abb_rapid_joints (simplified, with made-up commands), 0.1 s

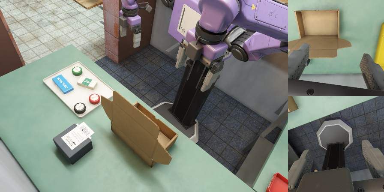R joints 150 32 47 114 -19 -83 76, 418 -117 310, -2 5 -100, 4 -100 -5, 94. L joints 152 40 48 74 1 -135 74, 497 312 493, 0 0 -100, 0 100 0, 94. Torso joints 832. Base. Camera 883 544 886, -43 -47 -77, -81 58 10
T_ROB_R: MoveAbsJ [150.0,31.9,46.7,113.7,-18.8,-83.4,75.6], v10, fine, tool0;
T_ROB_R: g_MoveTo 94.0;
T_ROB_L: MoveAbsJ [152.2,39.8,47.7,74.3,1.5,-135.5,73.7], v10, fine, tool0;
T_ROB_L: g_MoveTo 94.0;
Set_torso [832.3];
Set_base [0.0,0.0,0.0];

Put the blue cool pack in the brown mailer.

T_ROB_R: MoveAbsJ [150.6,32.1,46.0,114.2,-20.3,-85.3,78.8], v80, fine, tool0;
T_ROB_L: MoveAbsJ [152.2,39.9,47.8,74.5,1.3,-135.3,73.7], v10, fine, tool0;
Set_torso [833.2];
